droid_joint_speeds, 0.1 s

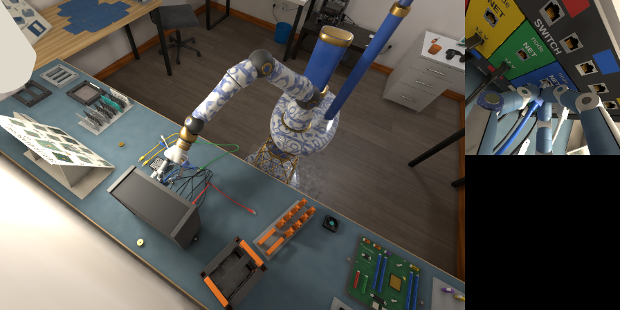R joints 52 47 19 82 79 18 -43, 690 -373 177, 84 -10 -54, 11 -93 34, 7, tips 0 -13 146, 7 3 144, -10 9 146. Torso joints 515. Base. Camera 906 -22 953, -49 -18 -85, -44 89 7

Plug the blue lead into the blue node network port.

[0.00, 0.00, 0.00, 0.00, 0.00, 0.00, 0.00, 1.00, 0.000, 0.000, 0.000, 0.000, 0.000, 0.000, 0.000, 0.000, 0.000, 0.000, 0.000, 0.000, 0.00]
